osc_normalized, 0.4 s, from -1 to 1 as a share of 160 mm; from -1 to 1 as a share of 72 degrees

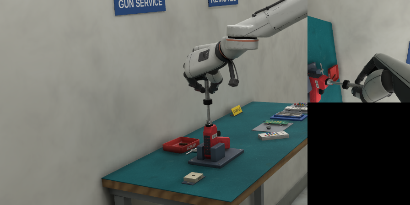R 581 6 1030, 30 -70 -64, 94 34 7, 0, tips 23 51 176, 23 81 178, 9 64 89, -14 61 80, -31 59 72. Base. Camera -253 1314 1305, 62 -76 -20, -78 -62 -7

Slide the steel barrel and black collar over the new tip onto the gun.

[-0.004, 0.000, -0.115, 0.000, 0.000, 0.000, 1.00, 0.000, 0.000, 0.000, 0.000, 0.000, 0.000, 0.000, 0.000, 0.000, 0.000, 0.000, 0.000, 0.000, 0.000, 0.000, 0.000, 0.000, 0.000]
